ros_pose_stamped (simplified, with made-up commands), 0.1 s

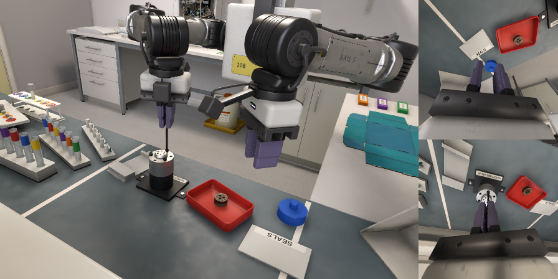R 628 9 167, 0 0 -100, -44 90 0, 3. L 681 247 189, 0 0 -100, -68 -73 0, 24. Base. Camera 1070 363 414, -78 -43 -46, -51 86 6
right_pose: {position: {x: 0.6281, y: 0.0089, z: 0.1672}, orientation: {x: -0.226, y: 0.974, z: 0.000, w: 0.000}}
right_gripper: {position: 0.0034}
left_pose: {position: {x: 0.6812, y: 0.2469, z: 0.1890}, orientation: {x: -0.931, y: 0.364, z: 0.001, w: 0.001}}
left_gripper: {position: 0.0240}
base: {forward: 0.0000, left: 0.0000, turn_left: 0.000}

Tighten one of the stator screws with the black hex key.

right_pose: {position: {x: 0.6281, y: 0.0090, z: 0.1672}, orientation: {x: 0.003, y: 1.000, z: 0.000, w: 0.000}}
right_gripper: {position: 0.0000}
left_pose: {position: {x: 0.6814, y: 0.2469, z: 0.1888}, orientation: {x: -0.931, y: 0.364, z: 0.001, w: 0.001}}
base: {forward: 0.0000, left: 0.0001, turn_left: 0.000}
